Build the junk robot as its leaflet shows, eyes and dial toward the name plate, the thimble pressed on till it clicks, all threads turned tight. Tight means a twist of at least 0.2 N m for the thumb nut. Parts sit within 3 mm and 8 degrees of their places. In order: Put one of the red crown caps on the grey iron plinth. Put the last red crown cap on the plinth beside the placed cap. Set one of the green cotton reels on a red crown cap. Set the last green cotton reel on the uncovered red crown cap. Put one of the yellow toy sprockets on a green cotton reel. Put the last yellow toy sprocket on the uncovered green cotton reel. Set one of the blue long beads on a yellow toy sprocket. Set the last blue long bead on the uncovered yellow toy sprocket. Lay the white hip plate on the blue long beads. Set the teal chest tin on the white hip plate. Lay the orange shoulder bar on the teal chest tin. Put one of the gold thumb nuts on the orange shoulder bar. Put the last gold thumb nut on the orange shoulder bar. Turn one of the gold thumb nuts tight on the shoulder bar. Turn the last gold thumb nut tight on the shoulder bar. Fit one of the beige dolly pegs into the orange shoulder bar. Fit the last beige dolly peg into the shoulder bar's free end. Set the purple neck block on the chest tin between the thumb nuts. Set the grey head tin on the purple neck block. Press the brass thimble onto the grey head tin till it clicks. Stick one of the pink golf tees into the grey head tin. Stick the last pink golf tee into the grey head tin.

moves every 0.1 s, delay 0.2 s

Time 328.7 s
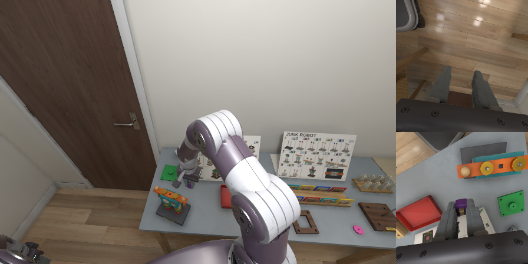C544 R491676348501600500405501532019e514563314 L343716280500600500400500501038e380602267 E483543

R462506498
R478514499500501501500
R491511499500501501500
hold
hold
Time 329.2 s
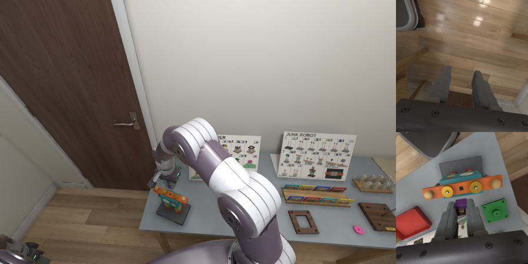C544 R471678347501600500407501536019e502569313 L343716280500600500400500501038e380602267 E483543

hold
hold
R501500500
R500502498
R500504494
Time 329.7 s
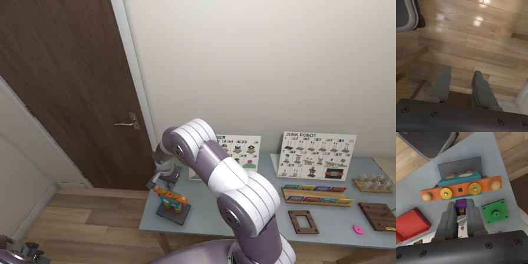C544 R471679348500600500407500536019e502570313 L343716280500600500400500501038e380602267 E483543

R499508491500501500500
R499511491
R500510493
R501507496
R501504498
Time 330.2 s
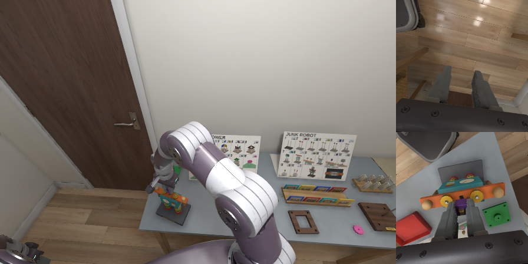C544 R470683344501600500407500537019e500571313 L343716280500600500400500501038e380602267 E483543

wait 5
R502499500
hold
hold
hold
R502502499
